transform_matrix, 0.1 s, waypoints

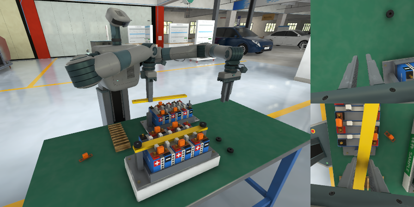R 436 -31 203, -1 -1 -100, 91 -41 0, 29. L 701 329 177, -1 0 -100, -28 -96 0, 21. Base. Camera 1059 -518 538, -69 59 -42, 65 76 -2
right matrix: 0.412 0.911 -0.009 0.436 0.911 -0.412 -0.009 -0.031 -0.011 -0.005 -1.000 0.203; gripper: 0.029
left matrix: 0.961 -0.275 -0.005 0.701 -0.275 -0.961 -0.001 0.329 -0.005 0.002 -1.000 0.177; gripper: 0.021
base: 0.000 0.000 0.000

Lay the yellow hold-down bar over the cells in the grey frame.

right matrix: 0.279 0.960 0.000 0.444 0.960 -0.279 -0.004 0.048 -0.004 0.001 -1.000 0.174; gripper: 0.000
left matrix: 0.961 -0.276 0.003 0.701 -0.276 -0.961 0.003 0.329 0.002 -0.004 -1.000 0.177; gripper: 0.022
